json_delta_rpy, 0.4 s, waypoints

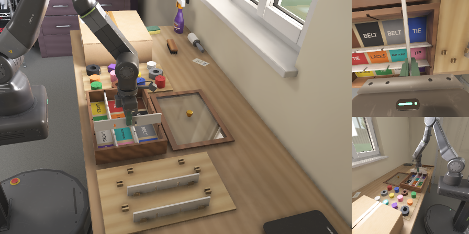R 457 -177 119, 0 -1 -100, -2 -100 1, 5. Base. Camera 290 -1059 853, 29 73 -62, 95 -31 8

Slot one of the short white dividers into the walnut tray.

{"arm": {"position": {"x": -4.1, "y": 8.1, "z": -12.4}, "rotation": {"roll": 0.2, "pitch": 0.0, "yaw": 0.0}, "grip": 0.00}, "base": {"forward": -0.2, "left": -0.2, "turn_left": 0.0}}
